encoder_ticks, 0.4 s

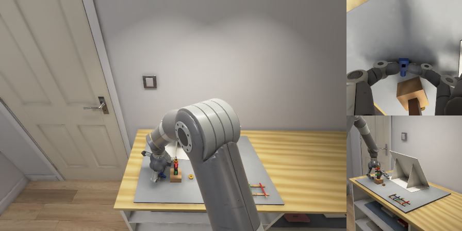R joints -37 32 1 109 -14 45 45, 476 309 826, 2 -1 -100, 96 -29 2, 13, tips 0 -20 158, 30 125 157, 0 16 161, -30 121 160. Torso joints 689. Base. Camera 26 170 1574, 80 12 -59, 15 -99 0
1631,2409,2056,3292,1889,2555,2556,13,0,-20,158,30,125,157,0,16,161,-30,121,160,689,0,0,2048

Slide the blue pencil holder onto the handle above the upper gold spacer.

1631,2393,2056,3289,1884,2577,2549,0,0,-17,156,30,113,166,0,11,158,-30,113,166,689,0,0,2048
